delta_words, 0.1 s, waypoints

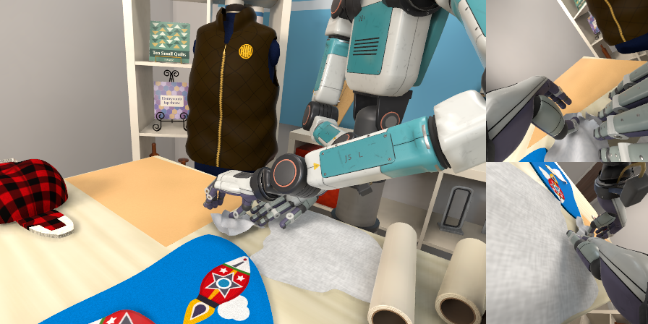R 139 364 613, -13 98 13, -93 -8 -35, 26, tips 55 104 75, 26 140 93, 5 149 97, -18 141 93, -39 120 81. L -21 315 592, -31 91 26, 72 40 -56, 29, tips 18 -26 122, 21 -70 123, 4 -70 123, -13 -70 119, -27 -72 108. Camera 1122, 2 32 95, 100 -6 0

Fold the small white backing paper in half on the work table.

R right 1 down 4 away 2 tipaway 1 ccw 1 tipright 1 close 15t500500500i501497504m501495505r500501500 L left 6 near 6 tipaway 0 close 14t495497500i500500500m500500500r500500500l500500500
